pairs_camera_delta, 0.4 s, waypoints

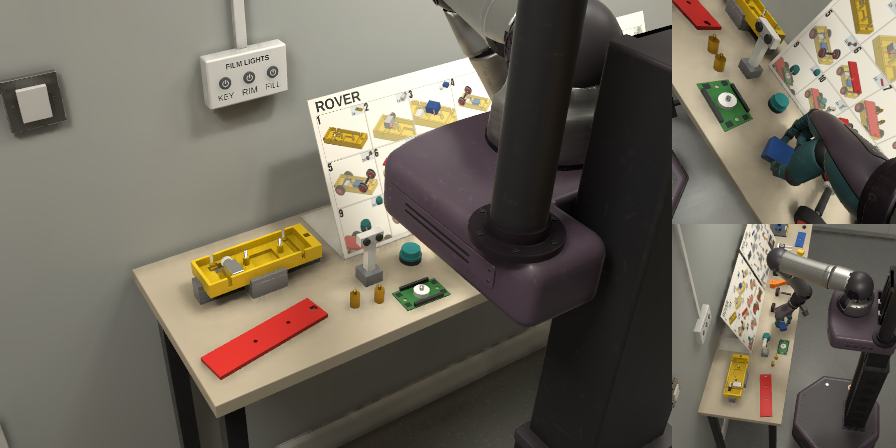R 243 57 1409, 1 82 57, -83 -31 46, 18, tips 15 24 124, 15 70 125, 6 44 65, -9 41 57, -22 41 52. Base. Camera 884, -1 -82 -57

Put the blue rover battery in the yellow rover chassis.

position x=-11 y=-68 z=-48 grip=-14 thumb thumb_x=+1 thumb_y=+14 thumb_z=-3 index index_x=+2 index_y=-13 index_z=-3 middle middle_x=+0 middle_y=+1 middle_z=-2 ring ring_x=+0 ring_y=+0 ring_z=-1 little little_x=+0 little_y=+0 little_z=+0 | base forward=+0 left=+0 turn_left=+0.0
